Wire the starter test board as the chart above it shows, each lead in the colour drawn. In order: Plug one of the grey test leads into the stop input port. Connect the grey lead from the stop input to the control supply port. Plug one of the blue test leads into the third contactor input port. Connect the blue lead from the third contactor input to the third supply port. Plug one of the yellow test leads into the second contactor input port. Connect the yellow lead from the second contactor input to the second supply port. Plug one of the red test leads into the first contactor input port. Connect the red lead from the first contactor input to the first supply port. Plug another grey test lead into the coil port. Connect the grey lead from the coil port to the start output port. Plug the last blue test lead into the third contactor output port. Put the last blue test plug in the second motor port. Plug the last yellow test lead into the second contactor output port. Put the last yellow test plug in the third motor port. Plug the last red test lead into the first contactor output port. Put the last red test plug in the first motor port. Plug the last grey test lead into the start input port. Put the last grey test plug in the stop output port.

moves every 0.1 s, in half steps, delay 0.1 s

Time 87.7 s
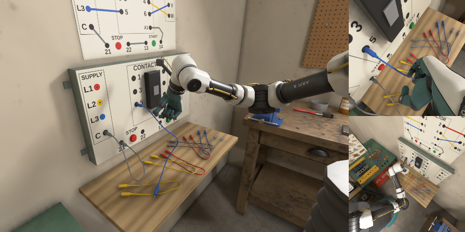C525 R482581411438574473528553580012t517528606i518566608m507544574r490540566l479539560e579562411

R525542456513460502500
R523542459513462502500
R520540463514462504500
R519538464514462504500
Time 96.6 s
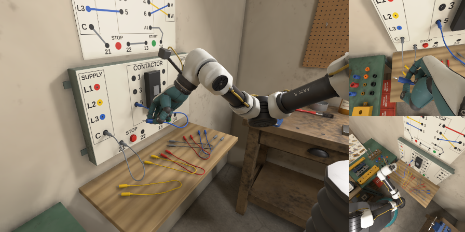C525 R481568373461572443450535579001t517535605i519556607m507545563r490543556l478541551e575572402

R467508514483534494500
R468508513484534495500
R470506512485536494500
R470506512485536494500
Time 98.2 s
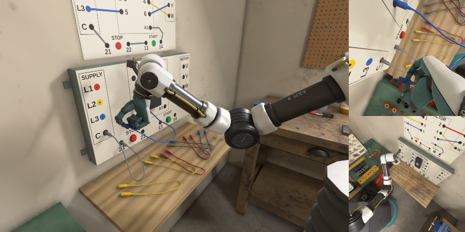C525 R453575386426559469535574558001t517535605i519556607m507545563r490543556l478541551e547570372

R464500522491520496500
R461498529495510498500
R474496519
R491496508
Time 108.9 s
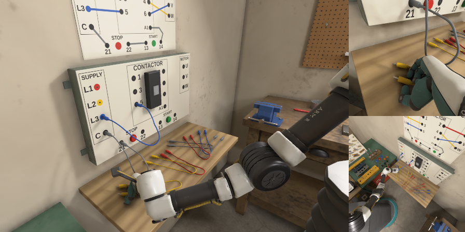C525 R454643378450587500500500600011t518528606i518565608m506543574r490540566l479539559e556585346

Ri500495500
Ri500495500
Ri501495500
Ri501495500
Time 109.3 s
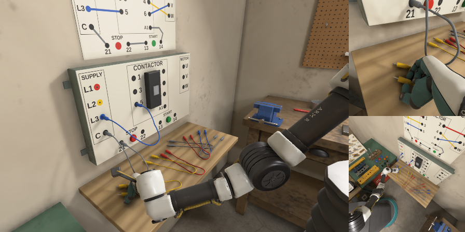C525 R453643378450587500500500600004t518533606i518561608m506543574r490540566l479539559e556584346

Rt500498500i501495500
Rt500501499i500497498m500501500
Rt500509496i501492495m500500498r500500498l500500498
Rt501515493i502487492m501500497r500500497l501500497
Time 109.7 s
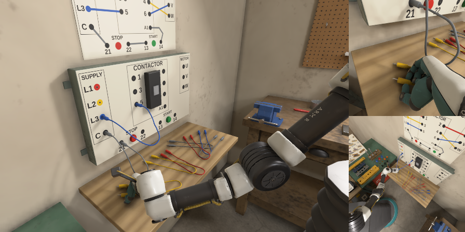C525 R453643378450587500500500600002t518533606i519557607m506543574r490540566l479539559e556585346

Rt501515493m500500497r500500497
Rt501511495i501490495m500500497r500500497l501501497
Rt501507497i499493497m500500497r500500497
Rt501508496i500492496m500500497r500500497l500500498
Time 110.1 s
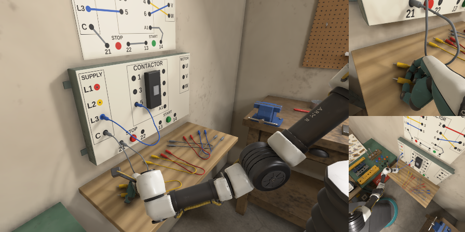C525 R453643378450587500500500600000t518535606i519557607m506543570r490540562l479540556e556585346

Rm500500497r500500497l500500498
Rt501509496i502491496m500500497l500500498
R503496498t501512494i502489494m500500497r500501497l500501498
R511490491t501513493i502487493m500500497
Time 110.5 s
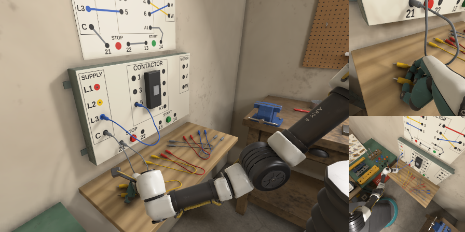C525 R454643378450587500500500600001t518534606i520557608m506543566r490540559l479540553e556585346

R519482485t501513494i500488493m500501498l500501499
R523474480t501508496i499492496m500501498r499501499l500501499
R523468480m500501499
R522460483m500501499r500501499
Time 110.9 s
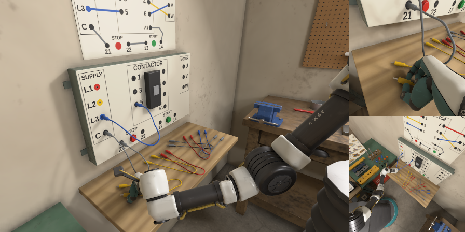C525 R457640375450587500500500600001t517534606i519556608m506544563r490541557l478541551e560588346

R520450486r500502499
R509442492
R504440502t501509496i502491496
R511448528t501508496i501492496
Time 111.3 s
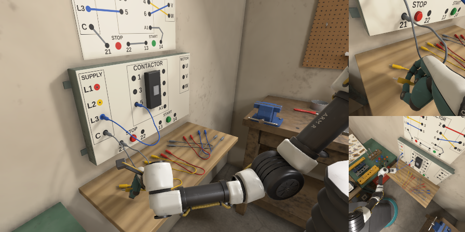C525 R460631373450587500500500600001t518534606i519556608m506545562r490543556l478542551e564591345

R530462557
R550480580t501508496
R563486591
R569490594
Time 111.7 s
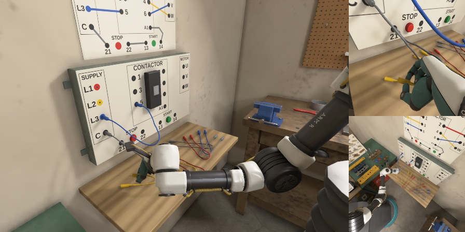C525 R466625385450587500500500600001t518534606i518556608m506545562r490543556l478542551e569593353

R570490596
R569490594
R567490593
R556492579
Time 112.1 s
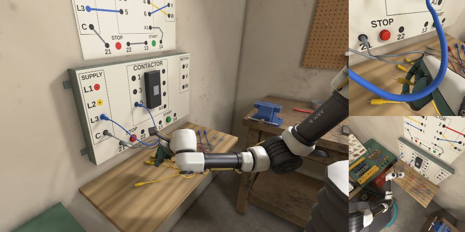C525 R480624405450587500500500600001t518534606i518556608m506545562r490543556l478542551e582595372

R545492564
R540492555
R535490554499500498500
R522482552493498495500
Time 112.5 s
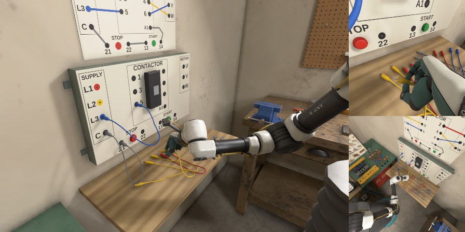C525 R489623418450587500500500600001t518534606i518556608m506545562r490543556l478542551e593590389

R507468549486494492500
R488444539478492485500t501509496
R475422528471492482500
R471402514466492480500t501511495i502490495
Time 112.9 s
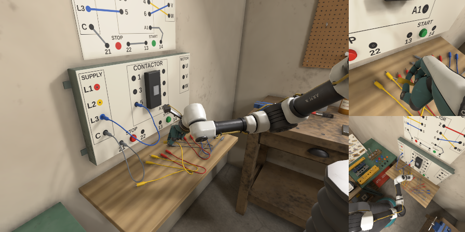C525 R490616427457589488496511599001t518534606i518556608m506545562r490543556l478542551e595578405

R480392505465494479500t501512494i502489494
R490384499463496480500t502514493i503487492
R500384491463498480500t502515492i503486491
R506382485462498482500t502516491i504485490
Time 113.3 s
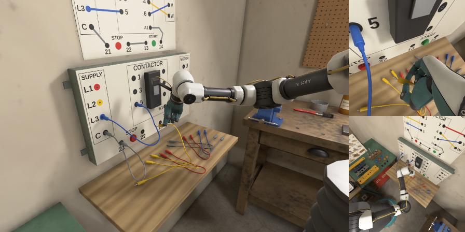C525 R487595428469588465497536593001t518535606i518556608m506545562r490543556l478542551e585559416

R508384482460496486500
R507388480459496493500
R505398476460494498500
R500404475460492502500
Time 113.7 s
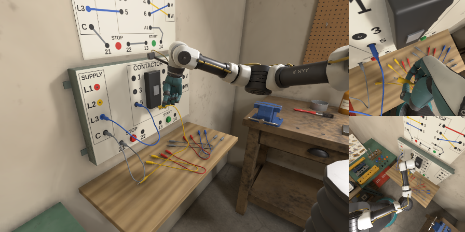C525 R488572423477578442498559580001t518535606i518556608m506545562r490543556l478542551e578546419

R494414473460490507500
R490420474460490511500t501512494i502488493
R488426475462490514500t501507497i502492496
R484428477464490518500
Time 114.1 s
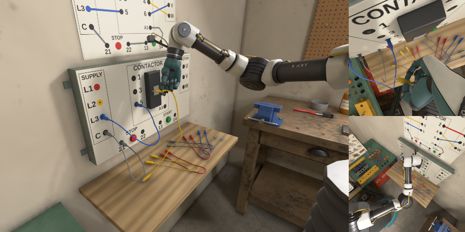C525 R486555418478558422490579561001t518534607i523556609m506545562r490543556l478542551e573540419

R482432476465490520500
R478434478466492521500t501508496
R478438478467492523500
R480446481473494522500
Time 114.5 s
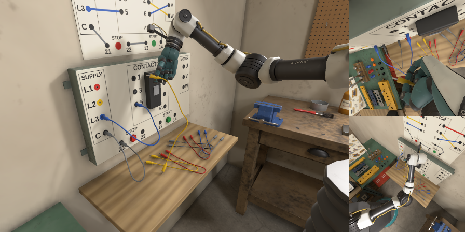C525 R482541413477534409475588540001t517534607i520556609m506545562r490543556l478542551e569537418

R485456486480496518500
R487462489483498514500
R488466486485500513500
R481474470488510511500
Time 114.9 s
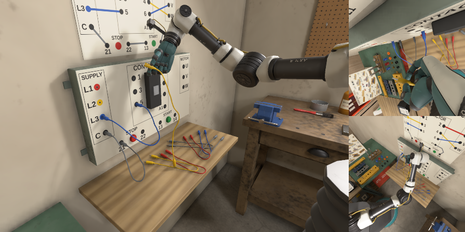C525 R478532411477518404463589526001t517534607i520556609m506545562r490543556l478542551e567536417

R477484451492522507500
R473490432496532505500
R470494423499538503500t503510495i501491495
R466496416500542500500t503512494i501490494
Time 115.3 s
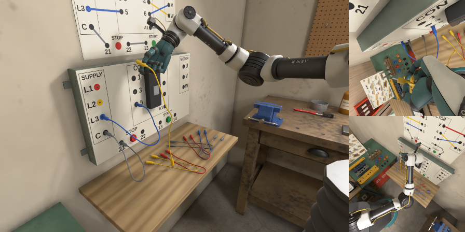C525 R472529401461512409463589528001t517534607i520556609m506545562r490543556l478542551e573536420

R467498418500540500500t503513493i501488493
R470498427500536500500t502512493i500489493
R472498438500530500500t501508496i500492496
R473496444498528501500t501508496
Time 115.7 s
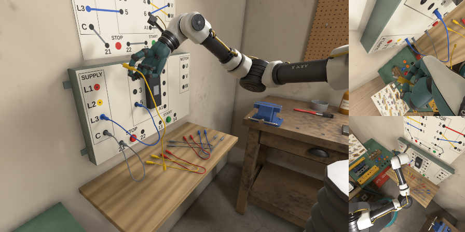C525 R465529387439513422472589537001t518535606i518556608m506545562r490543556l478542551e573542418

R476498445498528501500
R477498444500528500500t502509495i502491494
R479498447500526500500t501511494i502489493
R485512460501522497500t501509495i502491494
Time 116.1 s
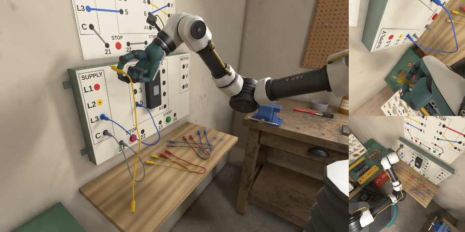C525 R459529377425512435479589541001t518535606i518556608m506545562r490543556l478542551e561556404

R494530481503518494500t501511495i502490494
R502546499504514491500t501510495
R510552513503512489500t501508497i502493496
R519546538504512486500t501508496
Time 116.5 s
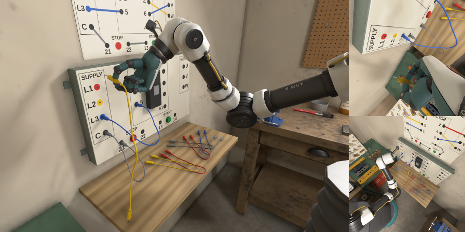C525 R457537374419517444488589544001t518535607i518556608m506545562r490543556l478542551e555564392

R528536565505514484500
R535526586505516481500i501492495
R540520599506518478500
R543518604506518478500
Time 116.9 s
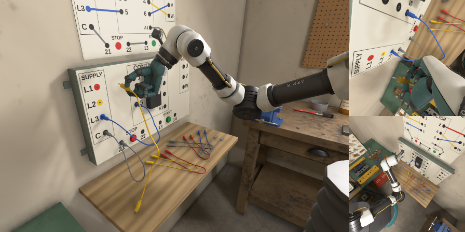C525 R463545388416528454503588547001t518535607i520556609m506545562r490543556l478542551e563562402

R542520603506518478500
R539532597507520475500
R534542589508522473500
R526552570507522471500
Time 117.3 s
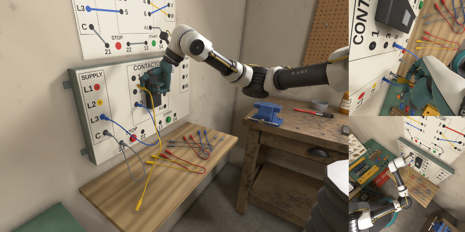C525 R471552410416543466523584549001t518535607i520556609m506545562r490543556l478542551e575548417

R515550556508522473500t501509495i501491494
R492536543505516481500t501509496i501491495
R472516536503510489500t501510495i501490494
R474504519t501512494i501489493
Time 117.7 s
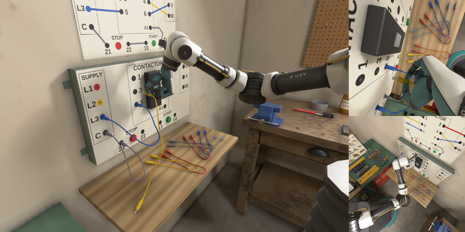C525 R472561422421557478542577548001t518535607i520556609m506545562r490543556l478542551e571553413

Rt502513493i502487492
Rt502512494i503488493
Rt501508497i502492496
hold
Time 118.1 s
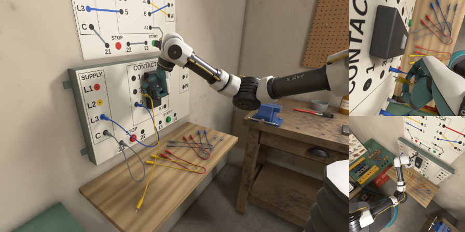C525 R469562424421558479544576548001t519535607i518556608m506545562r490543556l478542551e565555408

Rt501508496
Ri501492495
R498496497
hold
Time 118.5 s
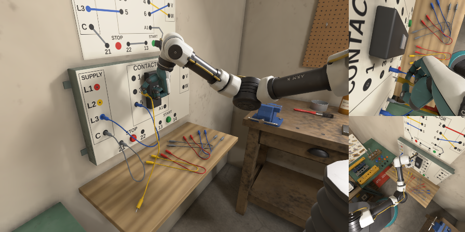C525 R469562424421558480544576548001t518535607i519556609m506545562r490543556l478542551e565556408

hold
hold
hold
R490500506499496498500
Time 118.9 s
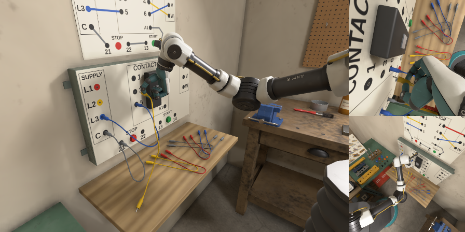C525 R469562424421558480544576548001t518535607i519556609m506545562r490543556l478542551e564556407

R478502515498492497500
R472504516498492497500
R476502514499494498500
R484500509
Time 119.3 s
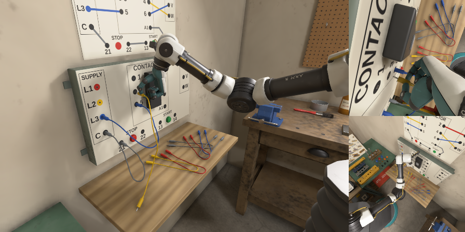C525 R465563427423559475543576549001t518535607i519556609m506545562r490543556l478542551e559555403

R493496504500500500500
hold
Rt501509496i502490495
Rt501511495i502489493
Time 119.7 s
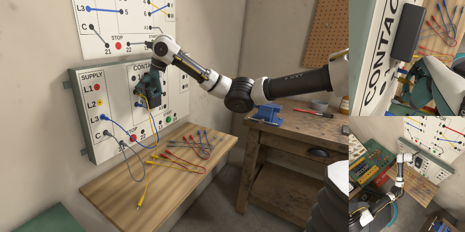C525 R463563427424559474543576549001t518535606i518556609m506545562r490543556l478542551e555554400

Rt501512494i502488492
Rt502514493i503486491
R500496500t502515492i502485490
Rt503516491i500484489
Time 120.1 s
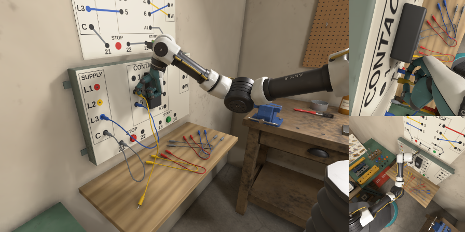C525 R463563428423559475543576549001t517535607i521556609m506545562r490543556l478542551e555554400

Rt504516491
Rt503511494i502488493
Rt503513493i503487492
Rt503511494i503489493
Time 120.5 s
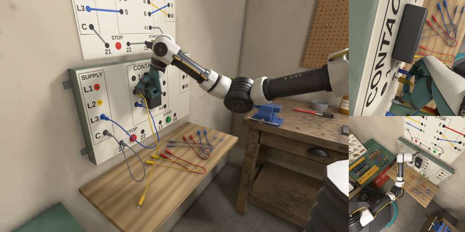C525 R463563428423559475543576549001t517535606i518556608m506545562r490543556l478542551e555554400

Rt502510495i502490494
Rt501507497i499491495
Rt501509496i497489493
Rt502507497i501492495
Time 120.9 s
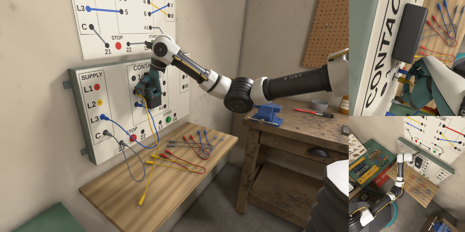C525 R463563428423559475543576549001t517535607i518556609m506545562r490543556l478542551e555554400

hold
R504496495
R509496492
R511496491
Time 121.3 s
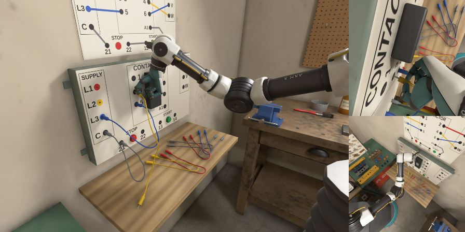C525 R463563427423559475543576549001t518535607i518556609m506545562r490543556l478542551e555554400

hold
hold
hold
hold
hold
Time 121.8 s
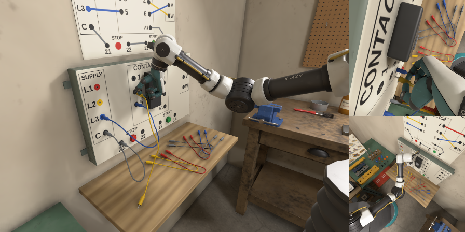C525 R464563427424559475543576549001t518535607i518556609m506545562r490543556l478542551e557555401

R504496500
hold
hold
R503494498
hold
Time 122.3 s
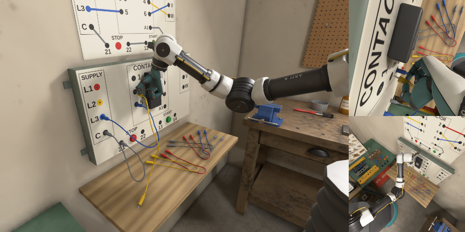C525 R464563427423559475543576549001t518535607i518556609m506545562r490543556l478542551e557555402

hold
hold
R501498497502494503500
R498498497505490504500
R496498500505492504500
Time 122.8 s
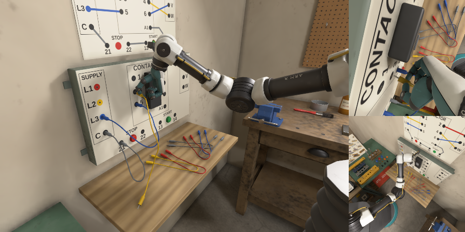C525 R464563427423558473541576550001t518535607i518556609m506545562r490543556l478542551e557555402

R495496503
hold
R500496500
Rt501509496i502490494
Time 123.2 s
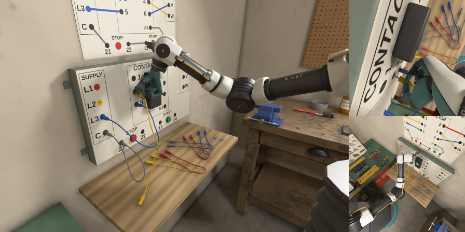C525 R463563427423558472538576552001t518535607i518556609m506545562r490543556l478542551e557555402

Rt501511495i502489493
Rt502512494i503488492
Rt502514492i503486490
R498496501t503516491i504484489
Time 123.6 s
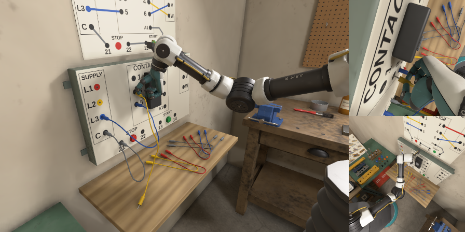C525 R463563427423558472538576552001t518535606i518556609m506545562r490543556l478542551e557555402

hold
hold
hold
R502496499
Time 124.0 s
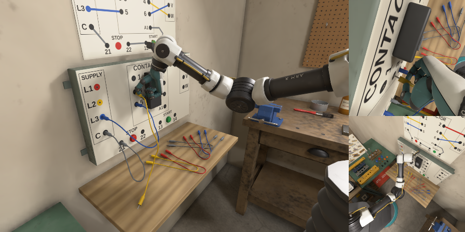C525 R463563428423558472538576552001t518535606i518556608m506545562r490543556l478542551e557555402

R506496494t502514493i503486491
R510496490t502512494i503488492
R512496489t501511495i502489493
Rt501507497i502492495
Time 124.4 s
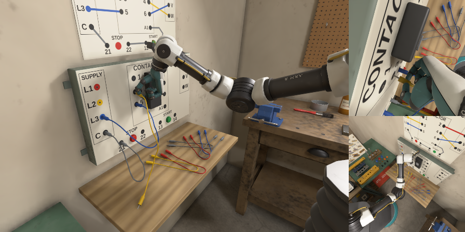C525 R463563427423558472538576552001t518535606i518556608m506545562r490543556l478542551e558555402

hold
hold
hold
hold
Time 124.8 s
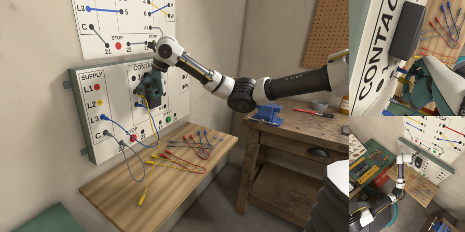C525 R464563427423558472539576552001t518535607i519556609m506545562r490543556l478542551e559555403

hold
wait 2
R503498501501498502500
R502500503
R500500504
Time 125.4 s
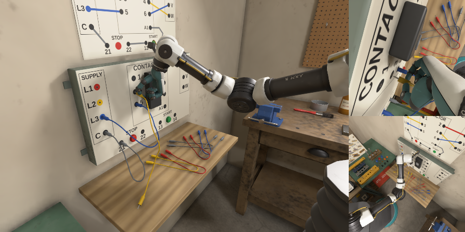C525 R464563427423558472538576553001t518535607i519556608m506545562r490543556l478542551e559555403

R496498505
hold
hold
hold
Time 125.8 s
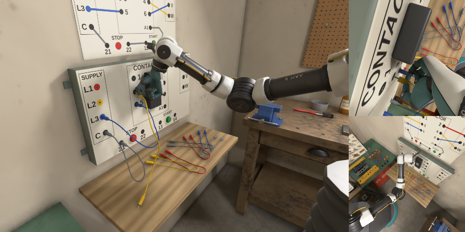C525 R463564428423557472538576553001t518535607i519556608m506545562r490543556l478542551e558555403

hold
R500496500
hold
R500496500
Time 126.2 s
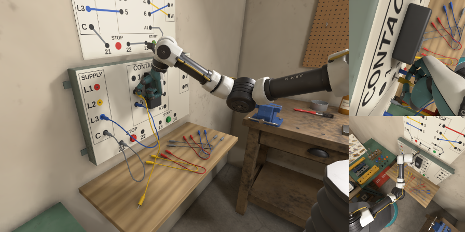C525 R463564428423557472537576553001t517535607i519556608m506545562r490543556l478542551e558555403

Rt502508496i501491494
Rt502507497i501492495
Rt502509496i501490494
Rt502508497i501491495
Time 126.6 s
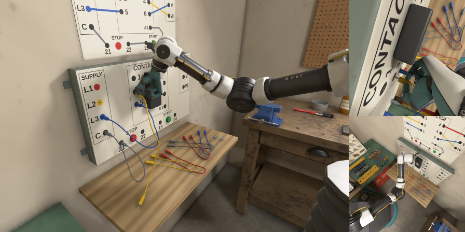C525 R463564428423557472537576553001t517534606i518556608m506545562r490543556l478542551e558555402

R503494501i502492495
R506486506t503509496i502491494
R503484510t503511495i503489493
R498488508t503512494i502488492
R494492506501500502500t501514492i500486491
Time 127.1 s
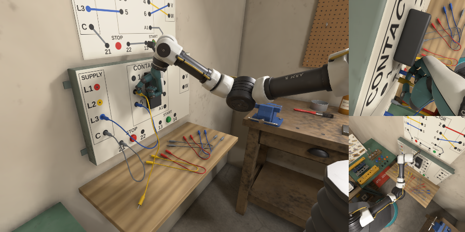C525 R463563429423558472538576553001t518534607i521557609m506545562r490543556l478542551e557554403

R491488517t500516491i498485489
R493492511i500484488
Ri503484489
hold
